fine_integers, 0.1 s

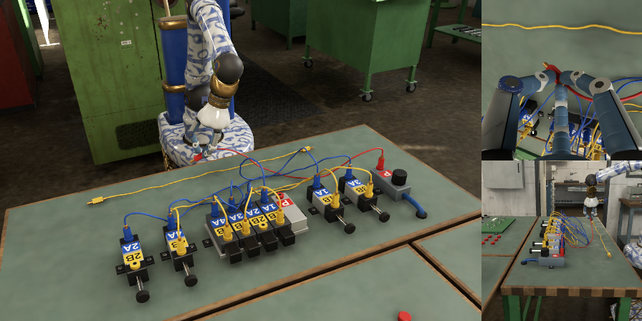R 433 -104 125, -8 -31 -95, 48 82 -31, 9, tips 0 -18 146, 9 1 145, -10 4 147. Base. Camera 1383 -368 701, -79 31 -53, 39 92 -3
43274,-10418,12471,-7909,-29949,5168,857,0,-1752,14609,861,77,14537,-973,446,14673,0,0,0

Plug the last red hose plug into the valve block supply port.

47888,-6990,14596,-9247,-30545,2095,0,0,-1770,14617,-84,159,14178,168,78,14058,-3,-3,-3
